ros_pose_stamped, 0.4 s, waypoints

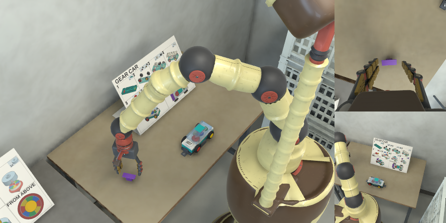R 509 342 73, -1 -1 -100, -90 -43 1, 75. Base. Camera -193 903 1446, 43 -50 -75, -76 -64 -1
pose: {position: {x: 0.5089, y: 0.3421, z: 0.0734}, orientation: {x: 0.844, y: -0.536, z: -0.003, w: 0.006}}
gripper: {position: 0.0748}
base: {forward: 0.0000, left: 0.0000, turn_left: 0.000}

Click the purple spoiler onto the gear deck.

pose: {position: {x: 0.5109, y: 0.3489, z: 0.0415}, orientation: {x: 0.846, y: -0.534, z: -0.002, w: 0.002}}
